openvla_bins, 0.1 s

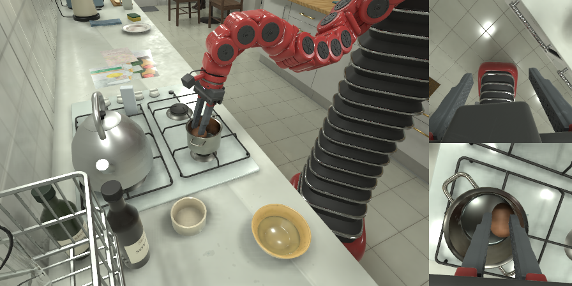R -47 -45 721, -27 79 55, -59 -59 55, 24. L 473 17 368, -4 75 66, -98 -17 14, 80. Camera 539, 4 -75 -66

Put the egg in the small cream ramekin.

128 128 128 128 128 128 77 128 128 128 128 128 128 255
